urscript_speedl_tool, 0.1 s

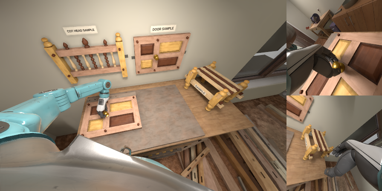R 549 287 209, 9 98 19, 41 -21 89, 58, tips 15 11 125, 21 84 126, 5 84 126. L -285 628 359, 2 100 1, 18 -1 98, 23, tips 14 -28 124, 23 -65 125, 6 -66 126. Base. Head 19 50. Camera 703, 0 77 64, 100 0 0

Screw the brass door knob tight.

speedl(in_tool([0.000, 0.000, 0.000, 0.00, 0.00, 0.00]), a=5) # right
rq_move(100) # right
set_thumb([0.000, 0.000, 0.000]) # right
set_index([0.000, 0.000, 0.000]) # right
set_middle([0.000, 0.000, 0.000]) # right
speedl(in_tool([0.002, -0.004, 0.000, 0.01, 0.02, 0.32]), a=5) # left
rq_move(235) # left
set_thumb([0.000, 0.000, 0.000]) # left
set_index([0.000, 0.000, 0.000]) # left
set_middle([0.000, 0.000, 0.000]) # left
set_base([0.000, 0.000, 0.00])
set_head([0.00, 0.00])
